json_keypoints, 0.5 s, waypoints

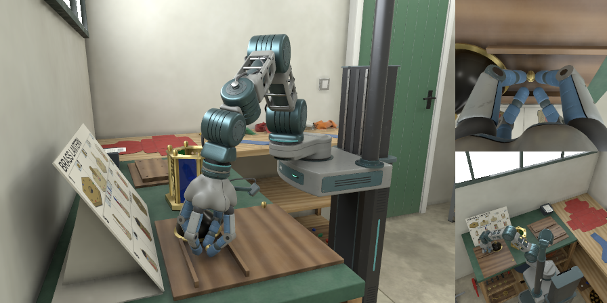R 563 393 31, 20 1 -98, 67 73 14, 24, tips 0 -24 156, 23 0 157, 0 19 154, -19 0 154. Base. Camera 693 1013 394, -28 -93 -24, -96 30 -1
{"arm": {"points": [538.8, 391.9, 148.3, 548.3, 376.8, 27.6, 577.6, 408.6, 33.9], "thumb": [0.0, -23.7, 156.5], "index": [22.8, 0.0, 156.6], "middle": [0.0, 19.1, 154.1], "ring": [-18.6, 0.0, 154.1]}, "base": [0.0, 0.0, 0.000]}

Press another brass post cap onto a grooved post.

{"arm": {"points": [547.6, 391.8, 146.6, 536.5, 374.8, 26.1, 567.9, 408.9, 27.3], "thumb": [0.0, -25.9, 156.8], "index": [24.1, 0.0, 157.0], "middle": [0.0, 19.5, 154.1], "ring": [-19.0, 0.0, 154.1]}, "base": [0.2, 0.0, 0.000]}
